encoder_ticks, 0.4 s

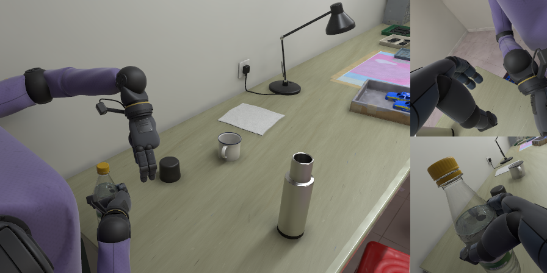R joints 18 16 -44 121 23 -43 73, 413 66 124, -7 92 -38, 100 7 -1, 47, tips 18 7 107, 26 70 107, 7 70 107. L joints 101 9 -79 83 114 -72 -40, 449 -71 272, 0 -1 -100, 38 92 -1, 56, tips 17 -4 106, 26 -76 107, 7 -76 107. Torso joints 271. Camera 38 -637 766, 64 57 -51, 67 -74 0
2250,2225,1545,3423,2306,1558,2878,47,18,7,107,26,70,107,7,70,107,3194,2155,1144,2996,3342,1234,1592,56,17,-4,106,26,-76,107,7,-76,107,271

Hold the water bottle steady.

2232,2358,1636,3472,2403,1595,2884,32,16,39,102,26,40,96,7,50,102,3194,2155,1144,2996,3341,1234,1592,56,17,-4,105,26,-76,107,7,-76,107,271
